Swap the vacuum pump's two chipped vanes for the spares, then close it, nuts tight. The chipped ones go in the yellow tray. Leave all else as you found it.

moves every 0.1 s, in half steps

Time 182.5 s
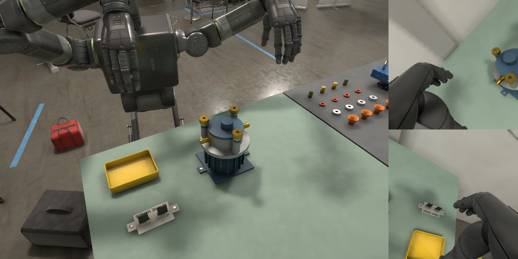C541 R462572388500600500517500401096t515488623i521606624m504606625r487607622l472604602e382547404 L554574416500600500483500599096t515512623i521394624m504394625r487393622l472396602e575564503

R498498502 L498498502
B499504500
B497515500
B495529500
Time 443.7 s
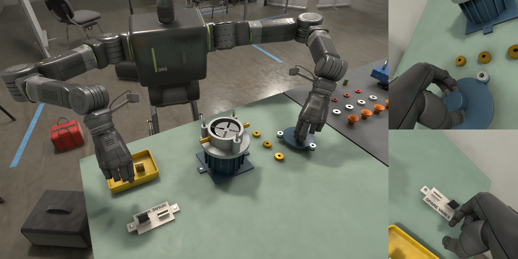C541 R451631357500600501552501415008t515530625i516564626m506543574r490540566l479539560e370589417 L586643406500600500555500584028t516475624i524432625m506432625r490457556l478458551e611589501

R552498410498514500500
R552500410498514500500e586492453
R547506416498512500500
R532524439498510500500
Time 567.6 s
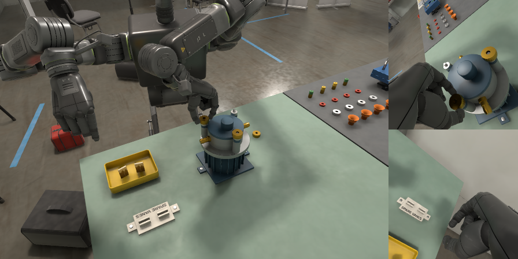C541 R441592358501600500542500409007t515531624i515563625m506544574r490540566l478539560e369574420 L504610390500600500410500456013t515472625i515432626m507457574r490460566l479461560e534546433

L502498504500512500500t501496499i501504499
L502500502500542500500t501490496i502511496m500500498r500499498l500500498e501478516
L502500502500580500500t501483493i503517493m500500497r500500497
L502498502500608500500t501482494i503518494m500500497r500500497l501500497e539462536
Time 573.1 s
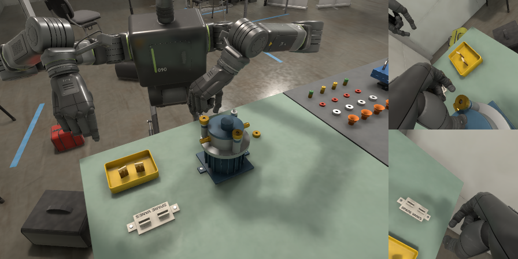C541 R441592357501600500542500409007t515531624i515563625m506544574r490540566l478539560e369574420 L506603391500600500595500532028t515483625i515424625m506456574r490459566l479460559e586576444

L570462545500448500500l500501501e561476580
L596488558500444500500e574492601
L604496564500444500500e570504609
L602498562500446500500e560508610
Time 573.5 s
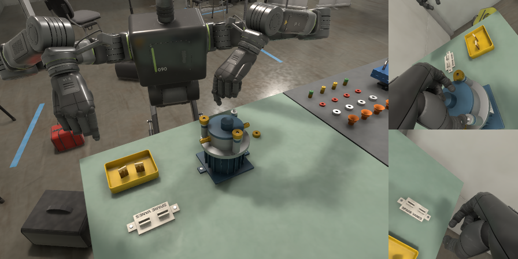C541 R441592358501600500542500409007t515531624i515563625m506544574r490540566l478539560e369574420 L524600401500600499576500565028t515483625i515424625m506456574r490460566l478461560e599573462

L602498562500446500500
L600500560500446500500
L598502560500446498500
L586524553502452498500
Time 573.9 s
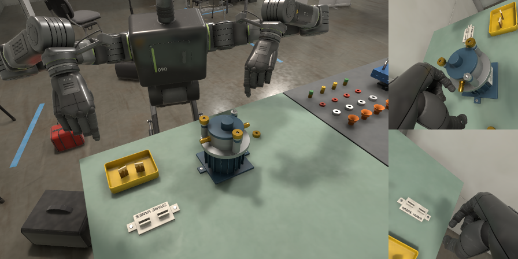C541 R441592358501600500542500409007t515531624i515563625m506544574r490540566l478539560e369574420 L544601413500600499547501588028t515483625i515424625m506456574r490460566l478461560e608578484

L570554545502462500500
L545588528502476500500
L522606513
L504612502
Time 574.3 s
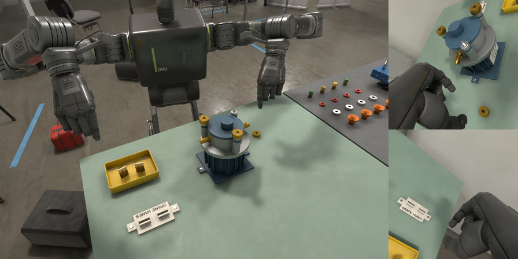C541 R441592358501600500542500409007t515531624i515563625m506544574r490540566l478539560e369574419 L552618417500600500534500594028t515483625i515424625m506456574r490460566l478461560e611586498

L500612502
L498602502
L498588504
L498556502
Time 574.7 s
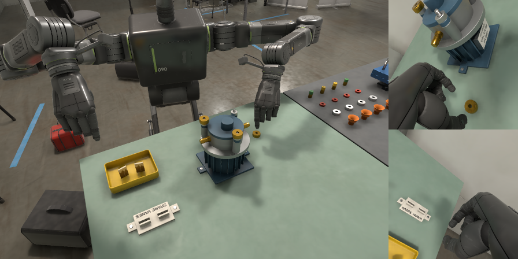C541 R441592358501600500542500409007t515531624i515563625m506544574r490540566l478539560e369574419 L552636417500600500534500594028t515483625i515424625m506456574r490460566l478461560e611591500

L500526502
hold
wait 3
L498496502
L496496500
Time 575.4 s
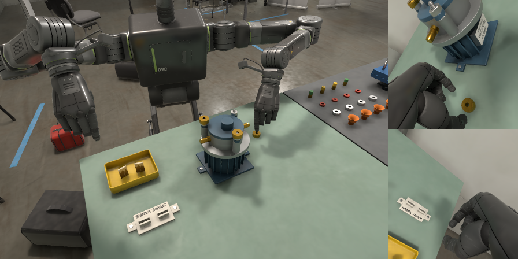C541 R441592358501600500542500409007t515531624i515563625m506544574r490540566l478539560e369574419 L552640417500600500534500594028t515483625i515424625m506456574r490460566l478461560e611591501

hold
L498496500
hold
hold
L498526502t500499500i500501500
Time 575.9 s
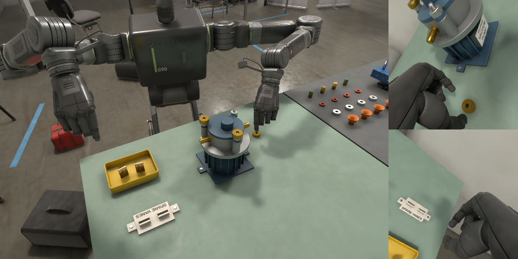C541 R441592358501600500542500409007t515531624i515563625m506544574r490540566l478539560e369574419 L552639417500600500534500594028t515483625i515424625m506456574r490460566l478461560e611591500

L496552502t500497500i500502500
L496558502t500491499i500508499m500500499r500500498l501499498
L498542502t500499500i500501500m500500501r500500499l501500500
L498520502t500492499i500507499m500500499r500500499l500500499
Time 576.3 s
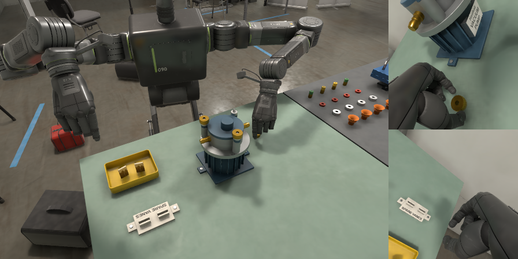C541 R441592358501600500542500409007t515531624i515563625m506544574r490540566l478539560e369574419 L552650417500600500534500594021t515478624i515428625m506456574r490460565l479461559e611593499

L498506502t500502500i500498500m500500501r500500501l500500501
hold
hold
hold
Lt500495500i500505500
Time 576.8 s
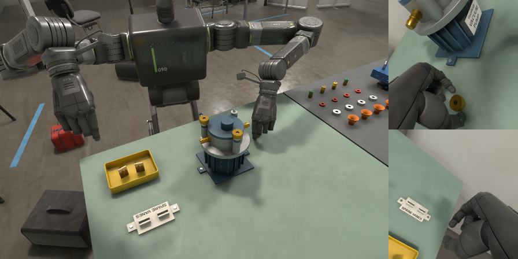C541 R441592358501600500542500409007t515531624i515563625m506544574r490540566l478539560e369574419 L552650417500600500534500594022t515479624i515427625m506456574r490460566l479461560e611593499

Lt500489500i500510500
Lt500489500i500510500
Lt500499500i500505500
Lt500498499i500502499m500500499r500500499l500500499
Lt501494498i501506498m500500497r500500497l500500497
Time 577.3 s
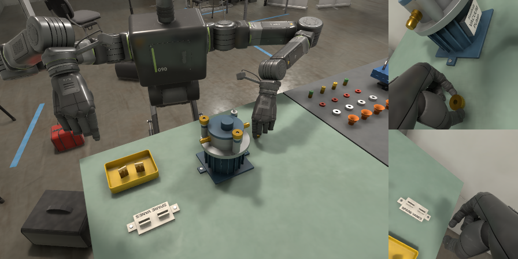C541 R441592358501600500542500409007t515531624i515563625m506544574r490540566l478539560e369574419 L551650417500600500534500594014t515473624i515433625m506456574r490460566l478461559e611593499

Lt501490497i501508497l501500497
Lm500500497r500500497
L500484502498490500500t501489498i501510498m500500497r500500497l501499498
L500462502498470500500m500500497l501499498e500488494
